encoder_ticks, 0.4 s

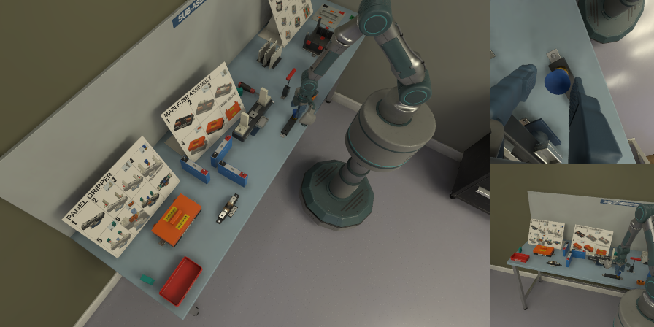R joints -39 39 124 0 16 -24, 366 274 72, 0 0 -100, -90 44 0, 55. Torso joints 306. Base. Camera -131 1174 1334, 32 -35 -88, -66 -75 6
1600,2496,3464,2043,2231,1776,55,306,0,0,2048

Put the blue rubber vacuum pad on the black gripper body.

1605,2532,3456,2044,2200,1771,55,306,0,0,2048
